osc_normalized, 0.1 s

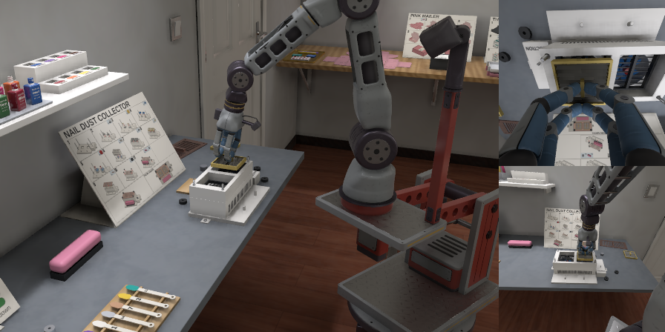R 656 -282 914, 12 -16 -98, 83 56 1, 2, tips 18 -8 146, 18 10 146, -18 6 146, -18 -6 146. Base. Camera 1489 954 1530, -55 -73 -40, -80 60 0

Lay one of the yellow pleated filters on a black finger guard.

[0.007, -0.002, 0.001, -0.064, 0.030, 0.000, 1.00, 0.000, 0.000, 0.000, 0.000, 0.000, 0.000, 0.000, 0.000, 0.000, 0.000, 0.000, 0.000, 0.000, 0.000, 0.000]
